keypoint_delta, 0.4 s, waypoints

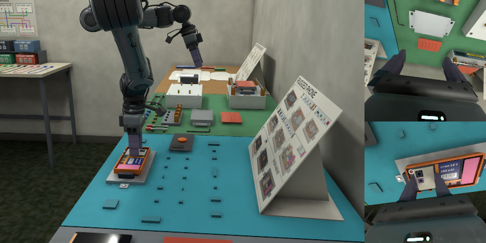R -144 413 982, 0 100 0, -7 0 -100, 45. L 71 201 1416, 34 94 -3, 8 0 100, 94. Base. Camera 458, 0 31 95, 100 -1 0

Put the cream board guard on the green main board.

R500506500500500493501500507 L500500500500500500500500500 B500500500
